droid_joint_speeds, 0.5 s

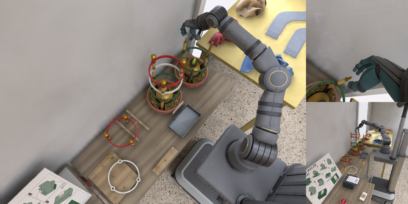R joints 68 62 86 64 -66 62 5, 585 -253 312, 0 0 -100, 99 -14 -1, 28, tips 12 19 104, 20 59 105, 5 60 106. Torso joints 538. Base. Camera 255 350 1106, 27 -28 -92, -75 -66 -2

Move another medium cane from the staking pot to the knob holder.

[-0.05, 0.02, -0.05, -0.06, -0.01, -0.02, 0.00, 0.66, 0.000, 0.000, 0.000, 0.000, 0.000, 0.000, 0.000, 0.000, 0.000, 0.000, 0.000, 0.000, 0.000]
